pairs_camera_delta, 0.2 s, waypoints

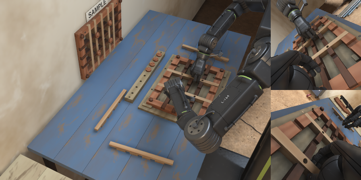R 318 -54 1563, -4 63 77, -43 69 -58, 13, tips 13 25 105, 20 51 105, 5 50 105, -8 36 47, -18 35 43. L 196 54 1385, -1 71 70, -33 66 -67, 30, tips 12 -18 105, 20 -60 105, 5 -61 105, -8 -33 55, -18 -33 50. Base. Camera 1102, 1 -71 -71

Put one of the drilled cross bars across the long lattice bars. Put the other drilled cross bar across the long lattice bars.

R: position x=+0 y=+2 z=+4 rotation rx=-3.3 ry=-1.3 rz=+1.3 grip=-13 thumb thumb_x=+1 thumb_y=+18 thumb_z=-6 index index_x=-1 index_y=-6 index_z=-2 middle middle_x=-1 middle_y=-9 middle_z=-4 ring ring_x=+0 ring_y=+0 ring_z=+0 little little_x=+0 little_y=+0 little_z=+0 | L: position x=+0 y=+0 z=+0 grip=+1 thumb thumb_x=+0 thumb_y=+1 thumb_z=+0 index index_x=+0 index_y=+0 index_z=+0 middle middle_x=+0 middle_y=+0 middle_z=+0 ring ring_x=+0 ring_y=+0 ring_z=-1 little little_x=+0 little_y=+0 little_z=-1 | base forward=+0 left=+0 turn_left=+0.0
